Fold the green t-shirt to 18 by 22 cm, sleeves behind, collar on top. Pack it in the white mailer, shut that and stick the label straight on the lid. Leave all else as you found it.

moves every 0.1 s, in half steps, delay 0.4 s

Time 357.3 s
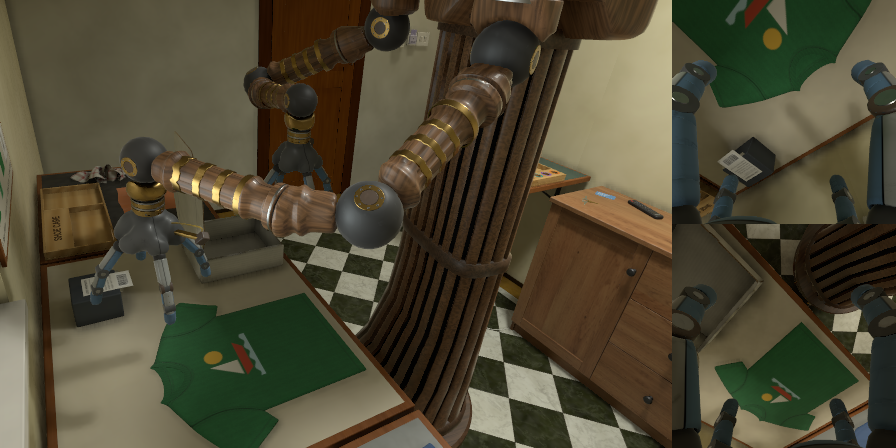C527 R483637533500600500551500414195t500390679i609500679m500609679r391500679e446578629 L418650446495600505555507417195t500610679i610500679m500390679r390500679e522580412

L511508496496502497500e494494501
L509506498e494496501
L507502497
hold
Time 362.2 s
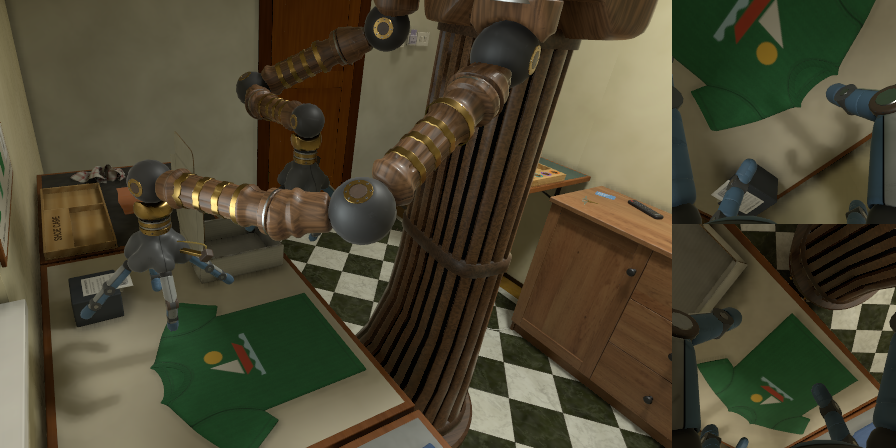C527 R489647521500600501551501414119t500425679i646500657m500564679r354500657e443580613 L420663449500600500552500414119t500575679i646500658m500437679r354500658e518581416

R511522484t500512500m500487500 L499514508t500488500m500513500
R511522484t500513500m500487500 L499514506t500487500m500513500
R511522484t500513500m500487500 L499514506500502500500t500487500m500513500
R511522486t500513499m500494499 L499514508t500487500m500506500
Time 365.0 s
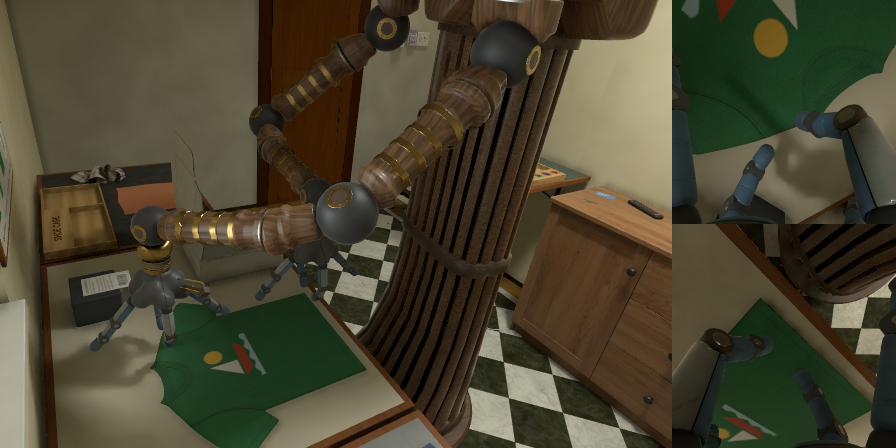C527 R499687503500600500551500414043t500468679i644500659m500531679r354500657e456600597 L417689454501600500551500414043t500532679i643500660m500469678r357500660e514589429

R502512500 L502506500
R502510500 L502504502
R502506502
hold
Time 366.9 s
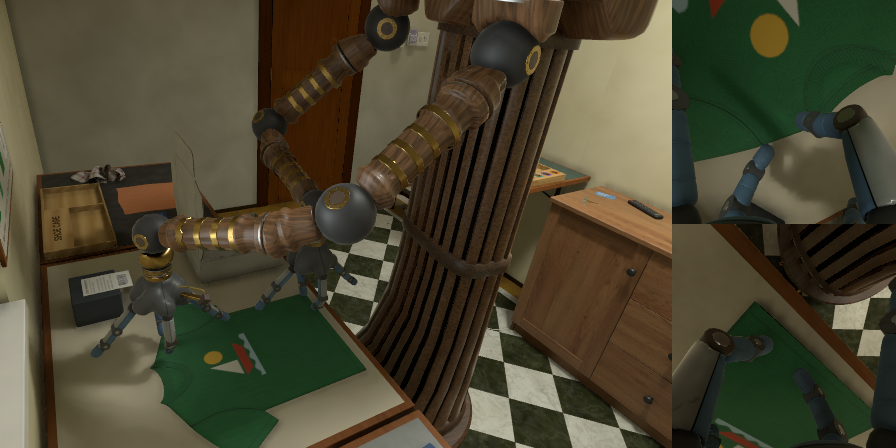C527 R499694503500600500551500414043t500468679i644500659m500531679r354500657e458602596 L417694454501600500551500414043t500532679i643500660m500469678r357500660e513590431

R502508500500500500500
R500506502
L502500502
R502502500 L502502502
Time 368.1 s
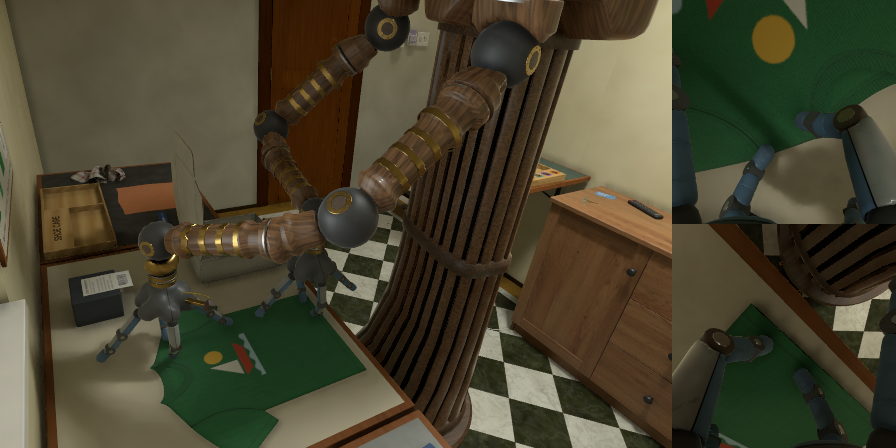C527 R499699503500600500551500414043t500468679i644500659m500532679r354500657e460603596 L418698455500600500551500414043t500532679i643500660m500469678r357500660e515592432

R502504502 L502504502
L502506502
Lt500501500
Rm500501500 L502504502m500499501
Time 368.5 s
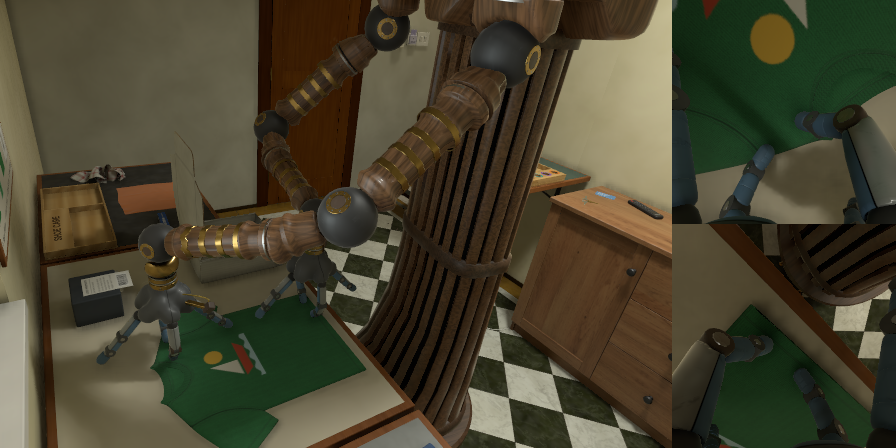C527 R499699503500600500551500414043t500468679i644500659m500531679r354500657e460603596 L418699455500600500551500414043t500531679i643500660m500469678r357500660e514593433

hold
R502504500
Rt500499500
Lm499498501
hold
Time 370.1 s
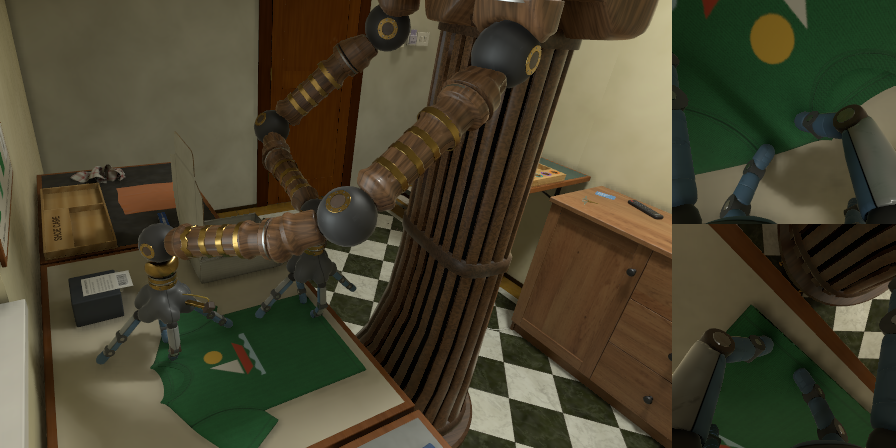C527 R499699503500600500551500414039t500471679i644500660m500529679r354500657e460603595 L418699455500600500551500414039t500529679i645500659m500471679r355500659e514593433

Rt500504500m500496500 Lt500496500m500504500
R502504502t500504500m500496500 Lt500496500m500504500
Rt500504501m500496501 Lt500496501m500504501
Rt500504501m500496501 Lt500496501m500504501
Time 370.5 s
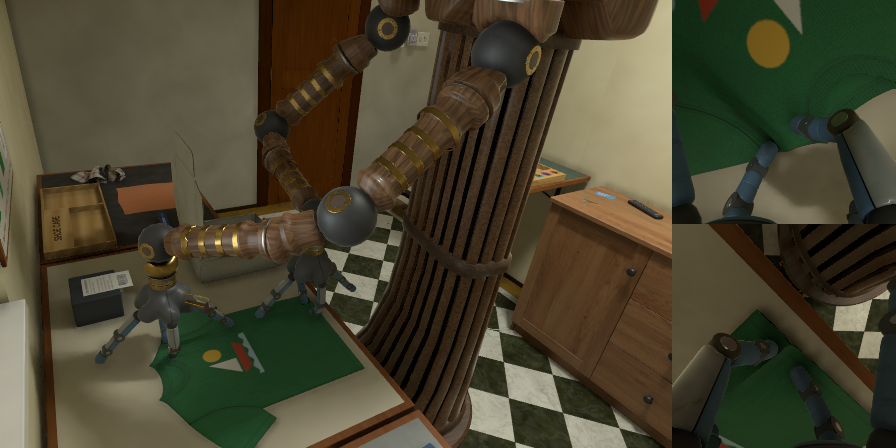C527 R499699503500600500551500414027t500477678i643500660m500524678r354500657e460603596 L418700455500600500551500414028t500523678i646500657m500476678r354500657e514593433

Rt500504501m500496501 Lt500496501m500504501
Rt500505500m500495500 Lt500495500m500505500
Rt500505500m500495500 Lt500495500m500505500
Rt500505500m500495500 Lt500495500m500505500
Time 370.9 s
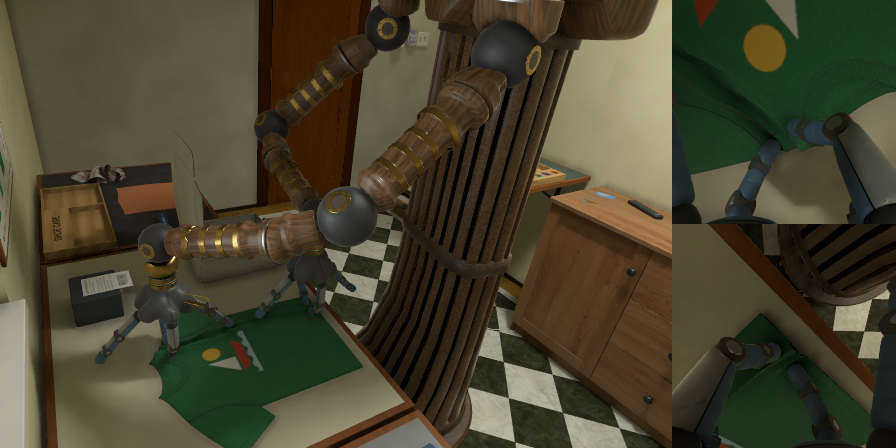C527 R499699503500600500551500414017t500482679i643500660m500519679r354500657e460603596 L418699455500600500551500414017t500518679i646500657m500481679r354500657e514593433

Rt500504500m500495500 Lt500495500m499505500
Rt500505500m500495500 Lt500495500m499505500
Rt500505500m501500500 Lt500501500m499505500
Rt500504498m500494497 Lm500506501
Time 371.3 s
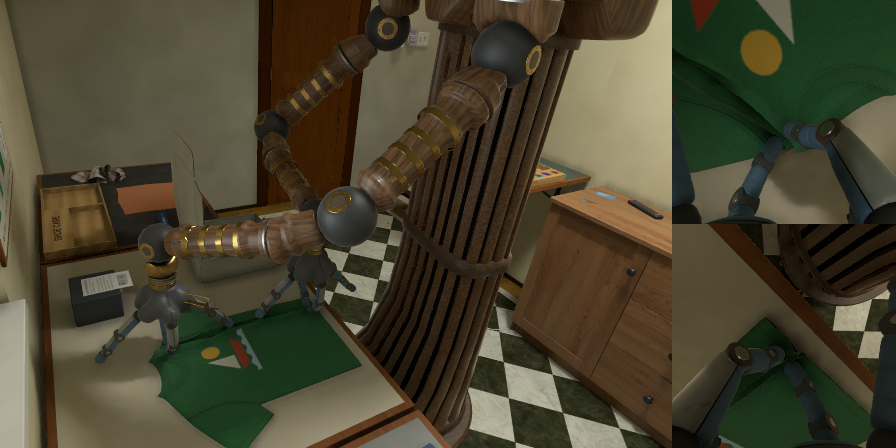C527 R499699503500600500551500414005t500489679i643500660m500514679r354500657e460603596 L418699455500600500551500414006t500512679i646500657m501487679r354500657e514593433

R502504502t500513492i499500500m500480489r505500504 Lt500492496i498500502m500511494r502500502
Rt500520486i496500503m500468479r507500506 Lt500482490i493500506m500521484r507500506
Rt500524483i493500506m500464474r508500506 Lt500473483i492500506m500531474r508500506
R502504502i494500505r508500506 L504504499t500474483i492500506r508500506
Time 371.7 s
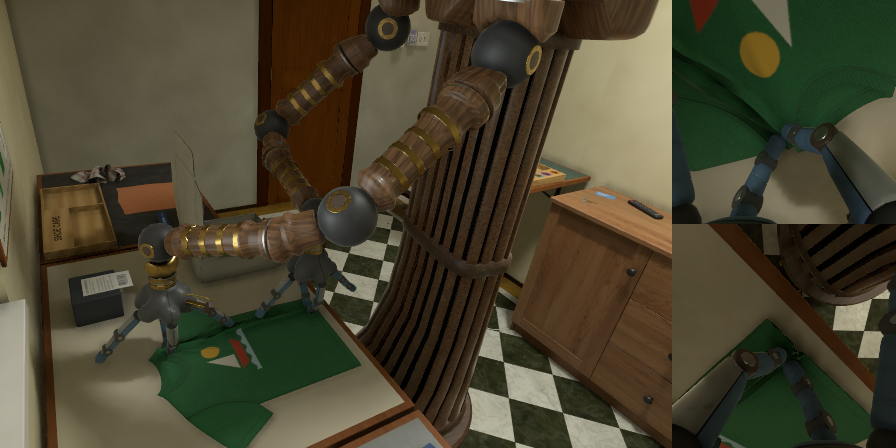C527 R499699503500600500551500414002t500492680i643500660m500513680r354500657e460603596 L418699455500600500551500414000t500511679i646500657m500491680r354500657e514593433

Ri495500504r508500506 Li492500506r508500506
Ri495500503r508500505 Li492500505r508500505
R502506502r508500505 Li492500505r508500505
Ri498500501r508500505 Li492500505r508500505
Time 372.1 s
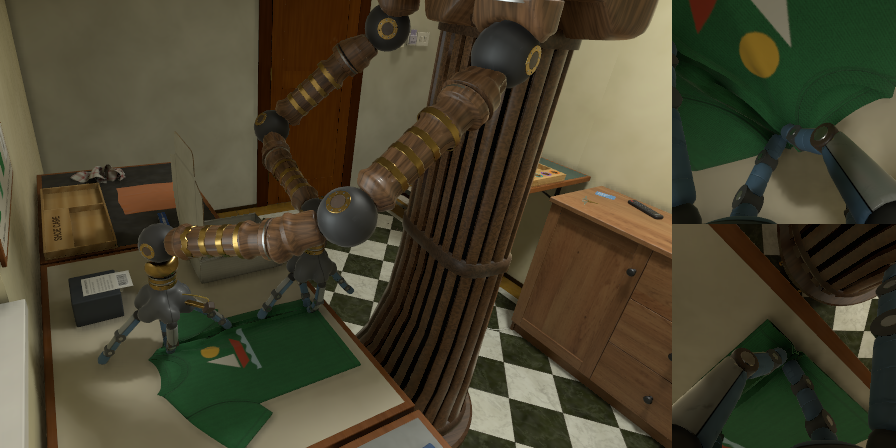C527 R499699503500600500551500414000t500491679i635500667m500511679r362500664e460603596 L418699455500600500551500414000t500508679i638500664m501491679r362500664e514593433

R502504502i494500503r508500505 Li492500505r508500505
Ri493500504r508500504 Li492500505r508500505
Ri493500504r508500504 L504504501i492500504r508500504
Ri494500503r507500504 Li492500504r508500504
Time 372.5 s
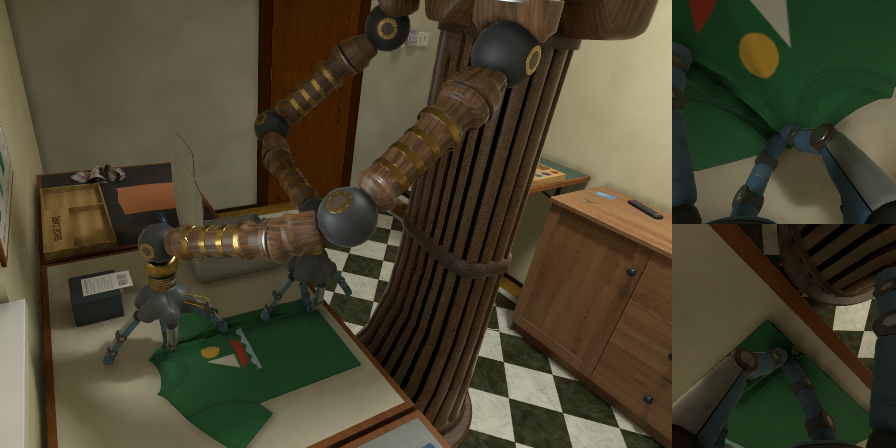C527 R499699503500600500551500414000t500491679i630500670m500511679r372500670e460603596 L418699455500600500551500414000t500508679i629500669m501491679r371500670e514593433

Rr505500503 Li493500503r506500503
Ri496500502r505500503 Lr504500502
R502506502i496500501
hold
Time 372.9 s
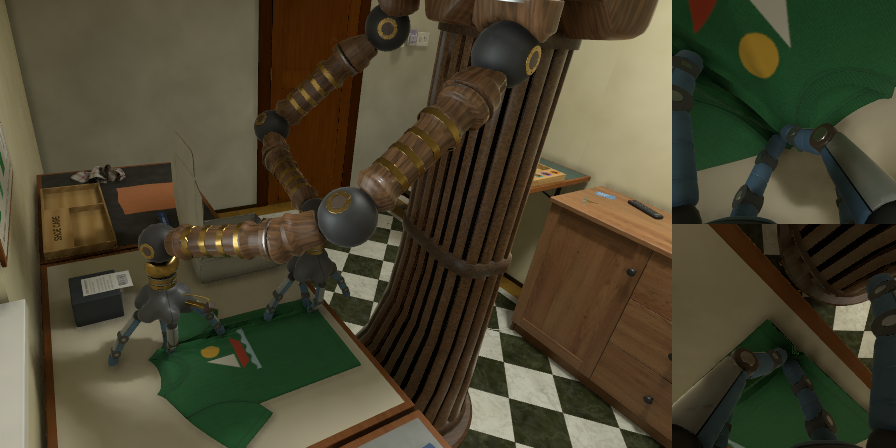C527 R499699503500600500551500414000t500491679i622500674m500511679r380500674e460603596 L418699455500600500551500414000t500508679i620500675m501491679r380500675e514593433

Ri497500501
R502504502
Rr501500500
hold
hold
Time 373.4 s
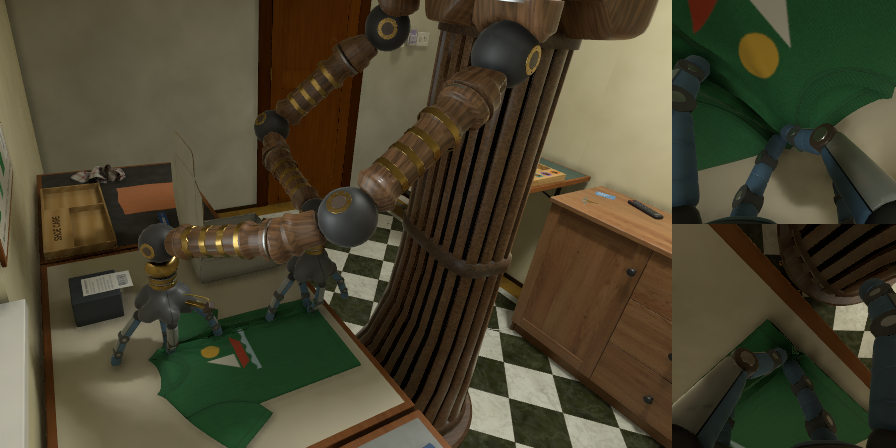C527 R499699503500600500551500414000t500491679i616500677m500511679r384500677e460603596 L418699455500600500551500414000t500508679i616500676m501491679r384500677e514593433

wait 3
R502500500 L504498501
R502492500 L504492501
R504480499 L504480499
R505470497 L505468497t500476484
R505466497 L505464497
R505464497 L505464497
R505466497 L505464497
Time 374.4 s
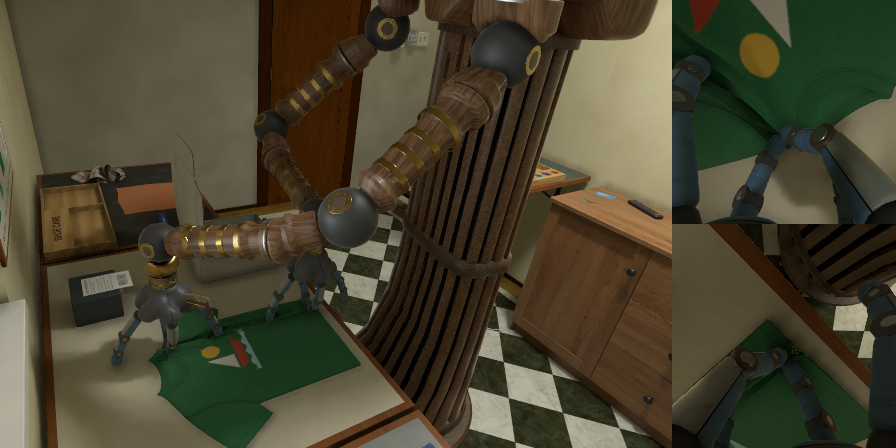C527 R499698503500600500551500414000t500491679i616500677m500511679r384500677e459603596 L419698455500600500551500414000t500508679i616500677m501491679r384500677e515593431

R505466497 L505464497
R505464497 L502464498
R505464497 L503462496
R503466496 L505462497e492482486
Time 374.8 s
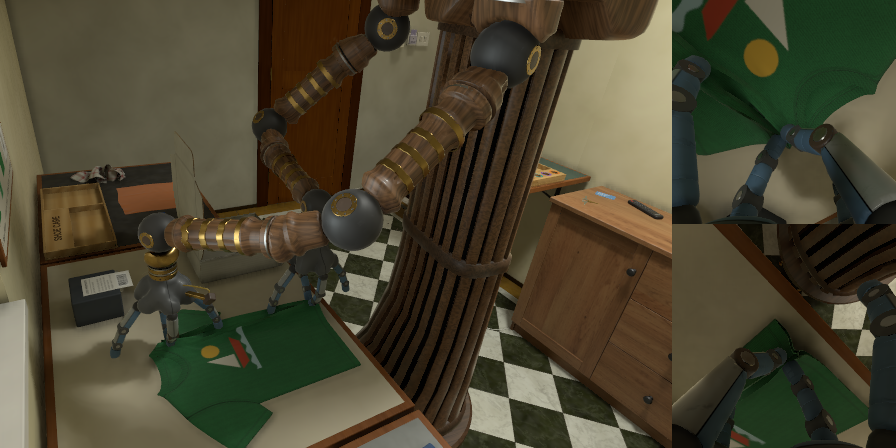C527 R499690502500600500551500414000t500491679i616500677m500511679r384500677e458601595 L419691454499600500551500414000t500508679i616500677m501491679r384500677e517591427

R503466496 L505464497
R505464497502500500500 L505464497500500498500
R505464497 L505464497
R505466497 L505464497
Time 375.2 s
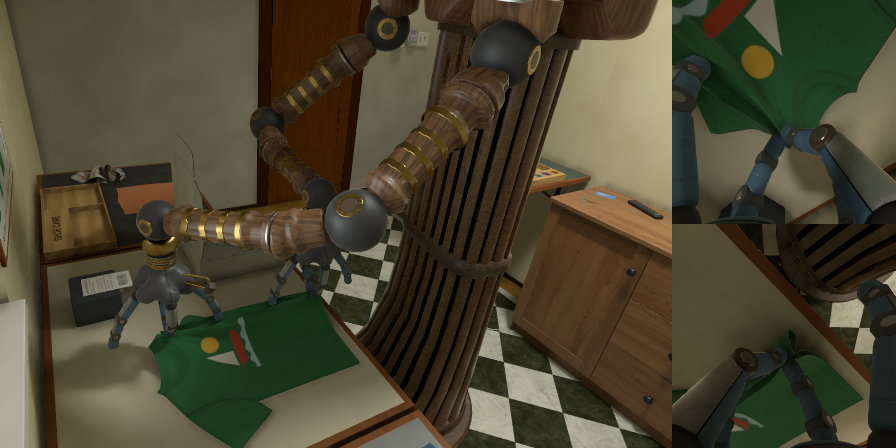C527 R500683501500600500551500414000t500491679i616500677m500511679r384500677e456600594 L420683453499600500551500414000t500508679i616500677m501491679r384500677e518589423

R505470497 L504468499
R504476499 L502474500
R504484501 L502482500
R502492500 L502490500
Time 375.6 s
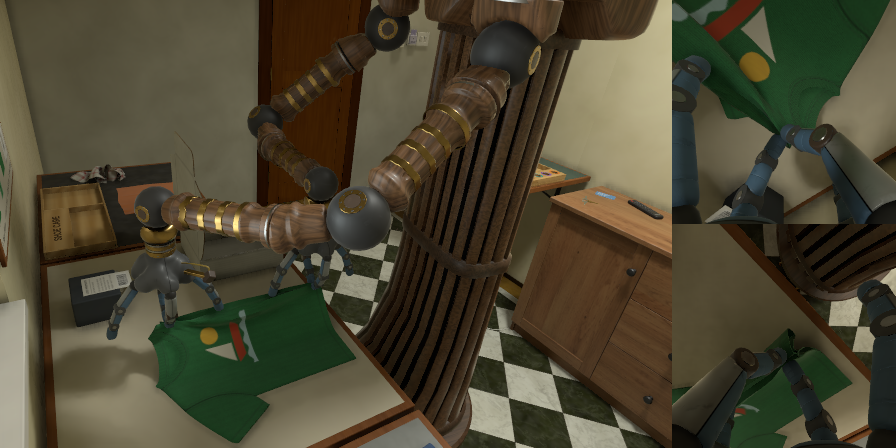C527 R501675500500600501551500414000t500491679i616500677m500511679r384500677e455598592 L420675452500600500551500414000t500508679i616500677m501491679r384500677e519586420

hold
hold
R502498502
hold
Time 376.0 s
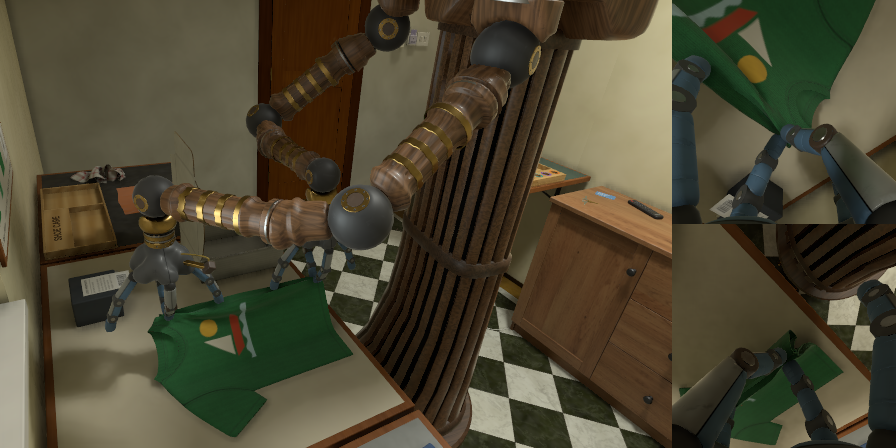C527 R501670499500600501551500414000t500491679i616500677m500511679r384500677e454598591 L421670452500600500551500414000t500508679i616500677m501491679r384500677e519585419

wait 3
R500494502 L502492500
R502488502 L502486502
R502480502 L502478502
R502474500 L502472500
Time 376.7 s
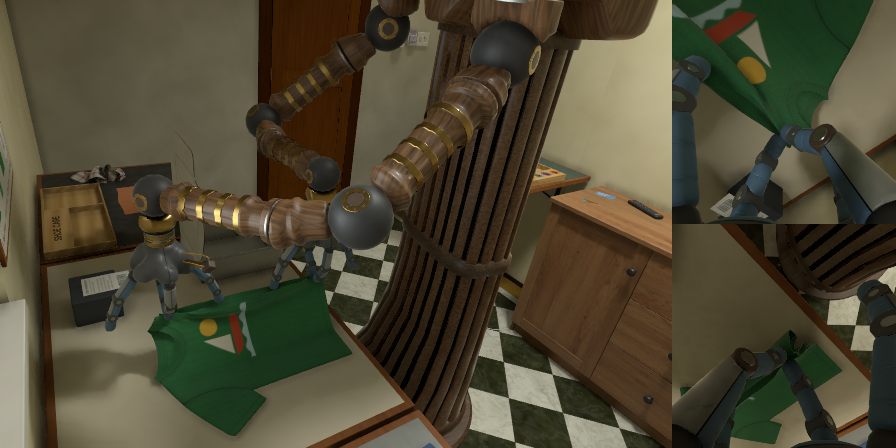C527 R501670499500600501551501414000t500491679i616500677m500511679r384500677e454598591 L421670452500600500551500414000t500508679i616500677m501491679r384500677e519585419

R502466500 L502466500
R502460502 L502460502
R502458502e487484493 L502458502e491480492
R504458503 L502456502e489478492
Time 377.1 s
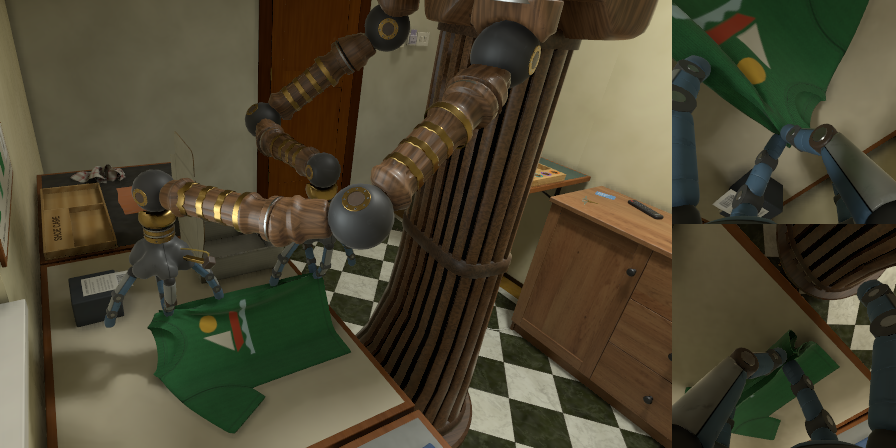C527 R501666499500600501551500414000t500491679i616500677m500511679r384500677e454597591 L421666451500600500551500414000t500508679i616500677m501491679r384500677e519584418

R502458500 L502456502e491480492
R502456502 L502456502
R500458502e476466489 L502456502
R502458502e465448483 L502456502
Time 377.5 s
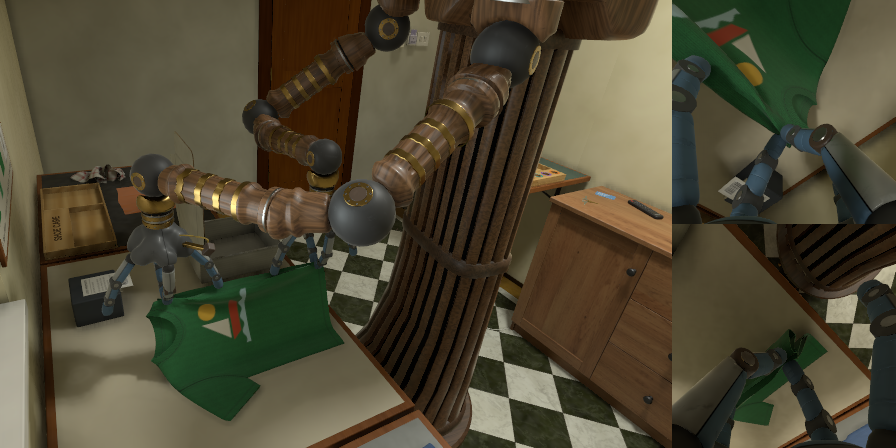C527 R501657499500600500551500414000t500491679i616500677m500511679r384500677e451594590 L421657452500600500551500414000t500508679i616500677m501491679r384500677e518580415

R502458502e474460485 L502458500
R502456500e483474491 L502458500
R502456500e478462488 L502456502
R502458502500500500500e470448484 L502454502
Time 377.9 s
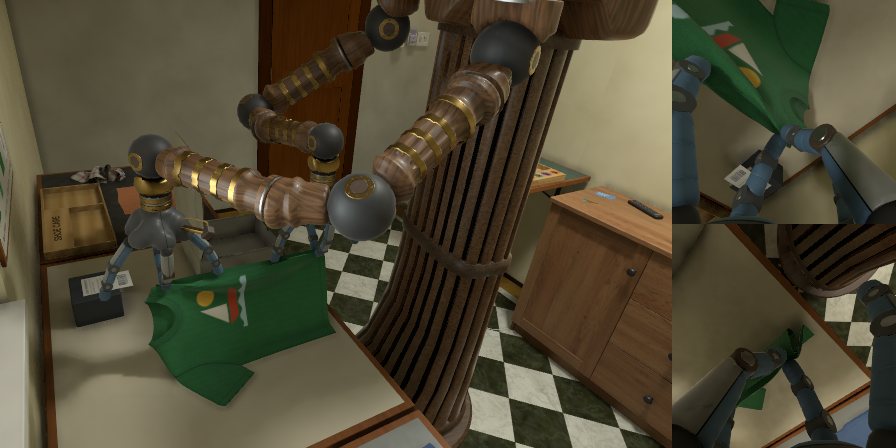C527 R501648499500600500551500414000t500491679i616500677m500511679r384500677e447587587 L421648452500600500551500414000t500508679i616500677m501491679r384500677e518577413

R502458502e474454487 L502456500
R502456502e476452489 L502456502
R502458502e474442487 L502456502
R502458502e480452490 L502456502
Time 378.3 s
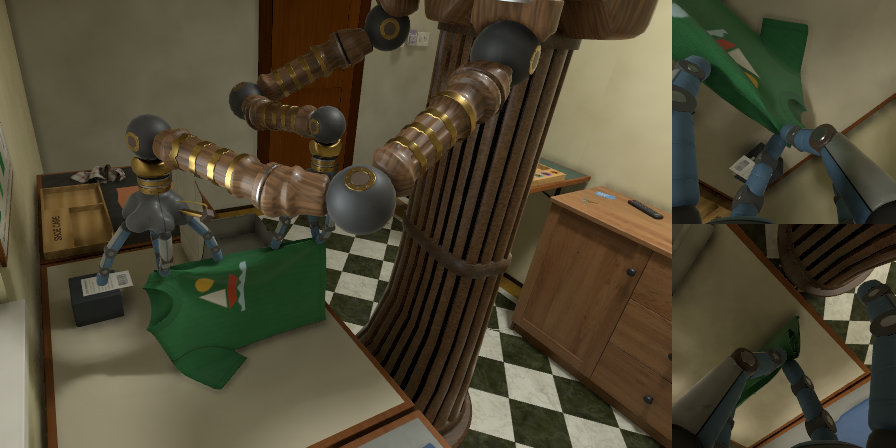C527 R501639499500600500551500414000t500491679i616500677m500511679r384500677e442578583 L421639452500600500551500414000t500508679i616500677m501491679r384500677e517573411

R502456502e489472494 L502458502
R502456502e491476496 L502456502
R502458502e485458493 L502456502
R502460502e480440490 L502458502
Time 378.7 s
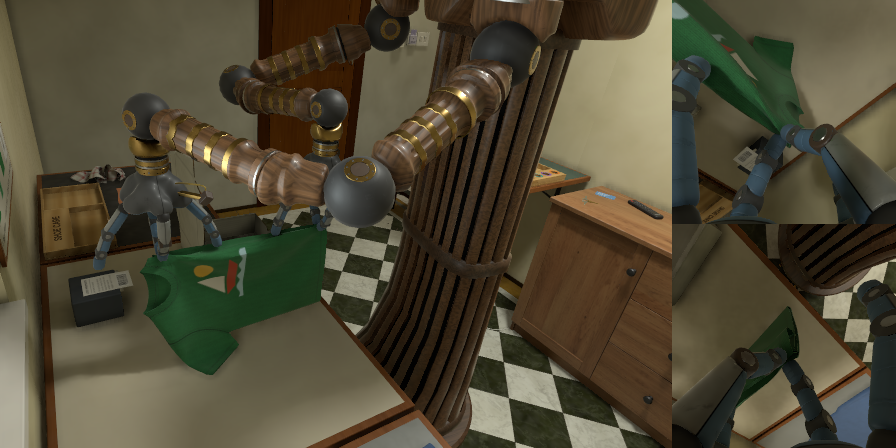C527 R501629499500600500551500414000t500491679i616500677m500511679r384500677e437568580 L421629452500600500551500414000t500508679i616500677m501491679r384500677e516569410

R502464502e485452493 L502464502
R502470502e492476499 L502470502
R502480502e495490503 L502478502
R502486502 L502484502
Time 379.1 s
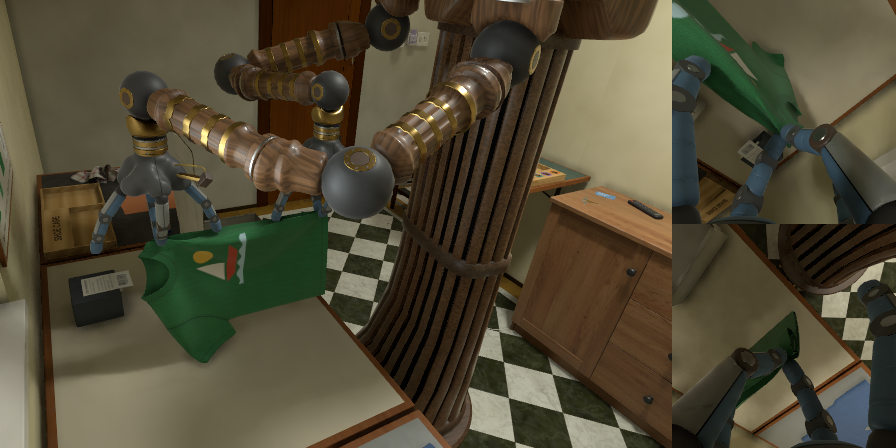C527 R501620499500600500551500414000t500491679i616500677m500511679r384500677e434558577 L421620452500600500551500414000t500508679i616500677m501491679r384500677e515565409

R502490502 L502490502
hold
hold
hold
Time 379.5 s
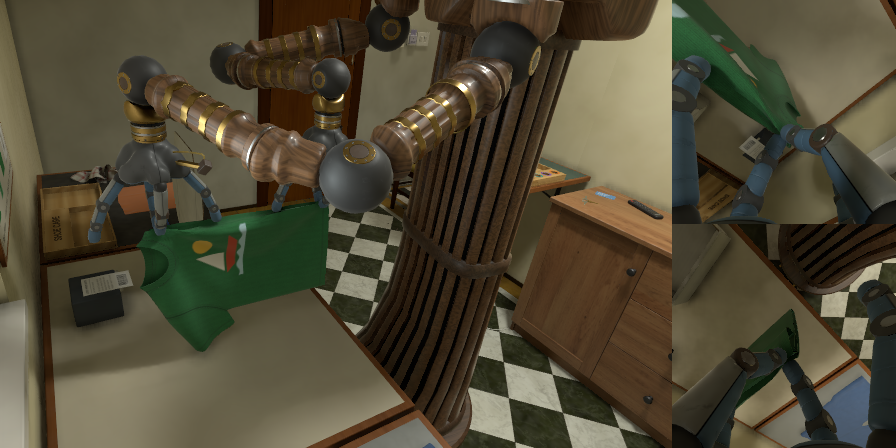C527 R501615499500600500551500414000t500491679i616500677m500511679r384500677e433555576 L421615451500600500551500414000t500508679i616500677m501491679r384500677e514562408

hold
L502498502500500502500
L501498504
hold
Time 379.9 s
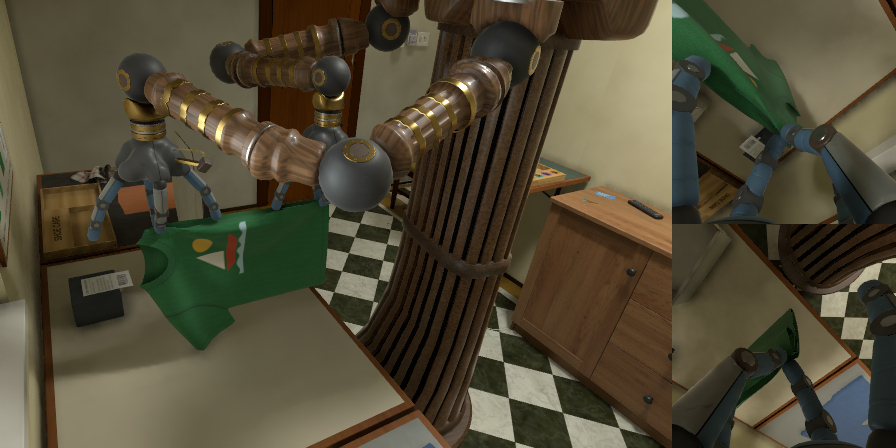C527 R501615499500600500551500414000t500491679i616500677m500511679r384500677e433554576 L421615452500600500551500414000t500508679i616500677m501491679r384500677e514562408

hold
hold
hold
hold
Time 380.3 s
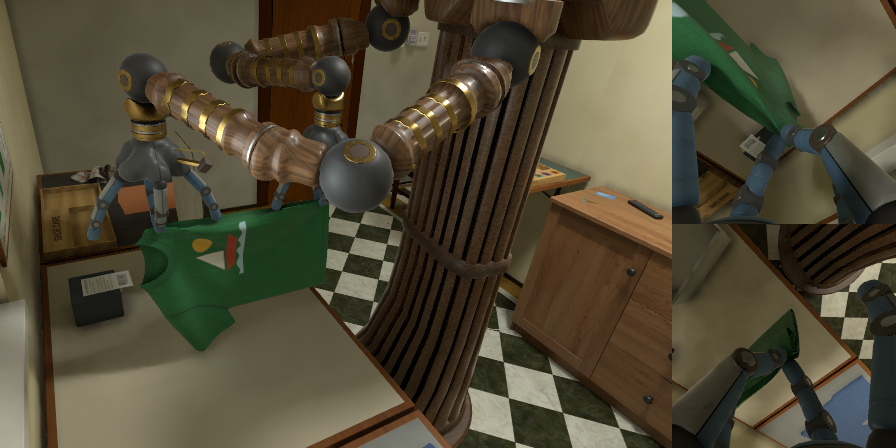C527 R501615499500600500551500414000t500491679i616500677m500511679r384500677e433554576 L421615452500600500551500414000t500508679i616500677m501491679r384500677e514563408

hold
R505500497 L505500497
R508502491 L508502491
R511506486 L511504486
R516506481498500500500 L514504480
R519508477 L517508477
R519512473 L517510473500500498500
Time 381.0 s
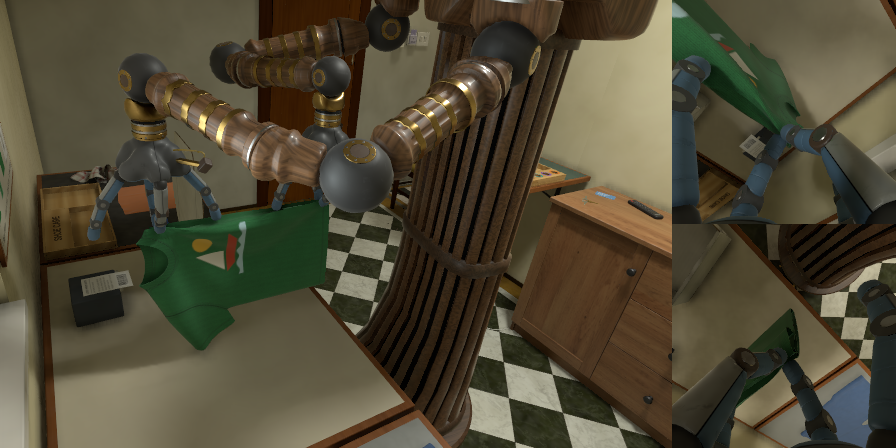C527 R501615499500600500551500414000t500491679i616500677m500511679r384500677e433555575 L421615451500600500551500414000t500508679i616500677m501491679r384500677e515563407

R520516469 L520512469
R520518469 L520516469
R520518471 L520518469
R522518472 L520518471498500500500e523504486
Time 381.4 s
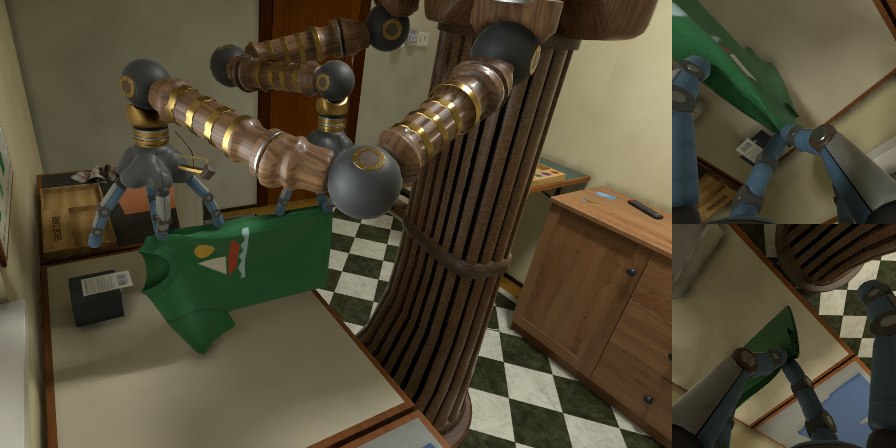C527 R504617494500600500551500414000t500491679i616500677m500511679r384500677e435557569 L424617446500600500551500414000t500508679i616500677m501491679r384500677e519565405

R520520471 L522520472
R520522471 L522520472
R522522472e514506470 L520520471
R520524471 L518522471
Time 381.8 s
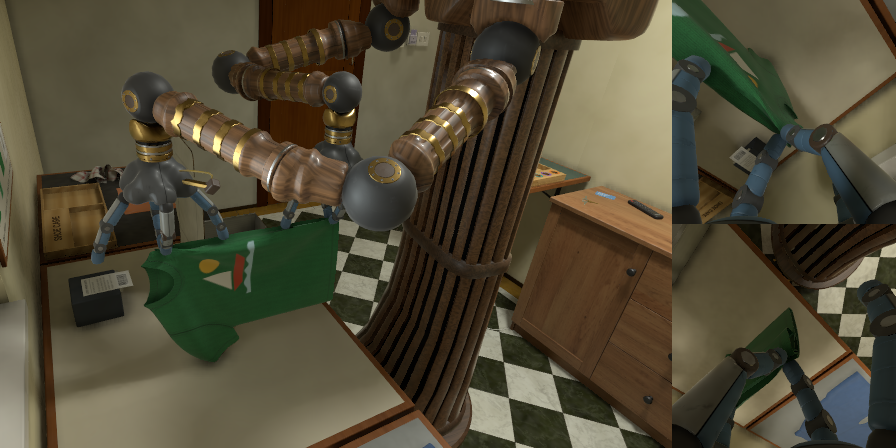C527 R508621486500600500551500414000t500491679i616500677m500511679r384500677e439559561 L428621439500600500551500414000t500508679i616500677m501491679r384500677e525567401

R519524473 L520524471
R519526473 L519524473
R519526473 L519524473
R519526473 L519526473
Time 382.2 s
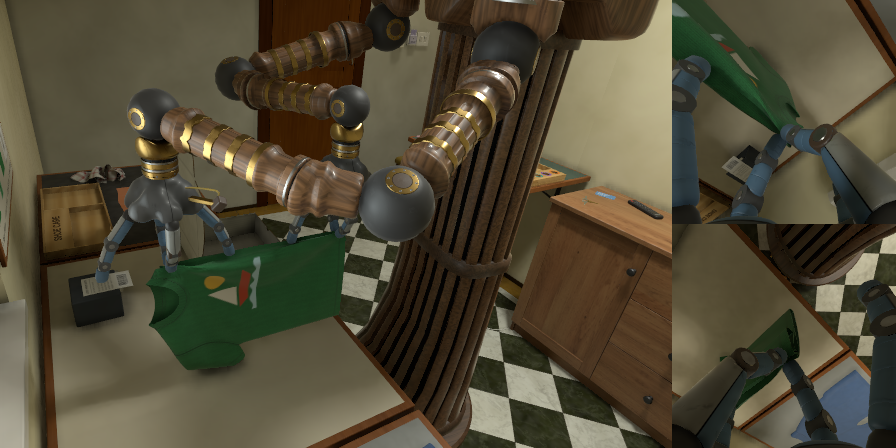C527 R513627479500600500551500414000t500491679i616500677m500511679r384500677e442561553 L432626431501600500551499414000t500508679i616500677m501491679r384500677e531570399

R517528475 L517528473
R517530475 L517530475e520506494
R517530475 L519532475
R519532475 L519530475
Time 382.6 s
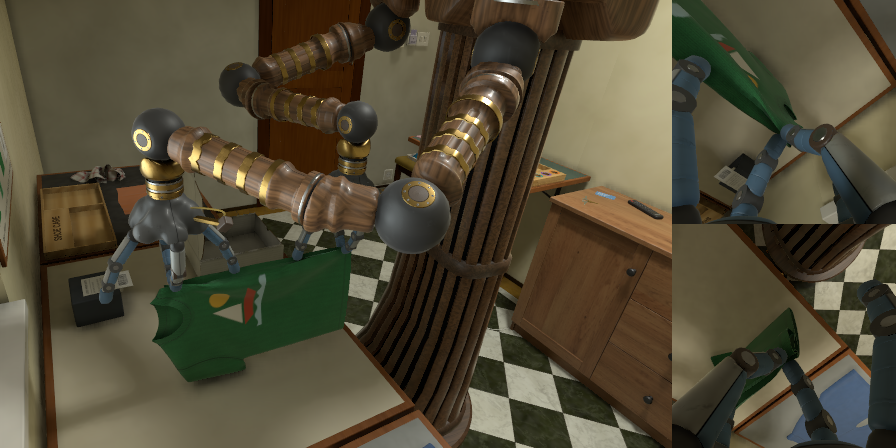C527 R517633472500600500551500414000t500491679i616500677m500511679r384500677e447564547 L436632425501600500551499414000t500508679i616500677m501491679r384500677e537573397

R517534477e518510479 L519532477
R516534479 L517532477
R516534479 L516536479
R516536479 L516538479
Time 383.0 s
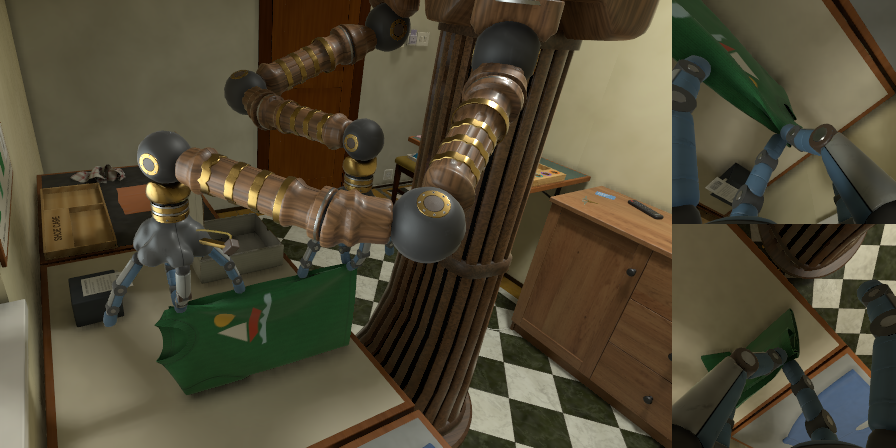C527 R520640466500600500551500414000t500491679i616500677m500511679r384500677e451568542 L440640418501600500551500414000t500508679i616500677m501491679r384500677e542575396

R514536480 L514534480
R514534482 L514532482
R511528486 L513528486
R508524489 L510524490
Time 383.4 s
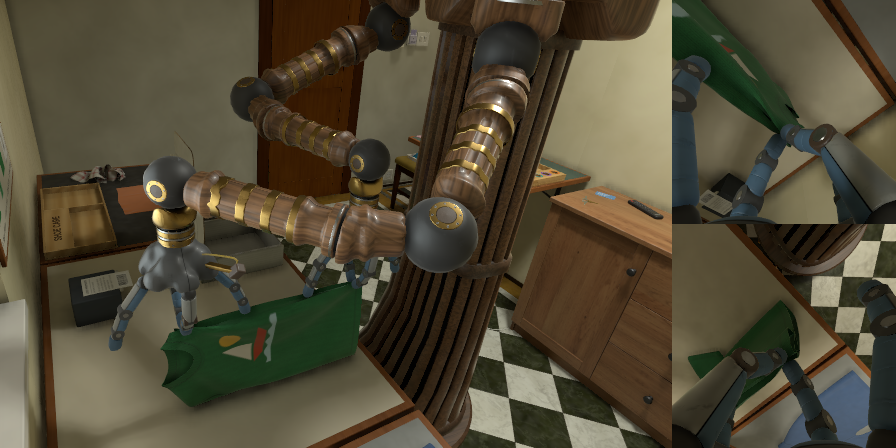C527 R524648460500600500551500414000t500491679i616500677m500511679r384500677e456571538 L443648413501600500551500414000t500508679i616500677m501491679r384500677e547579396

R507518493 L507518493
R507512497 L505512497
hold
R500500502 L502498500
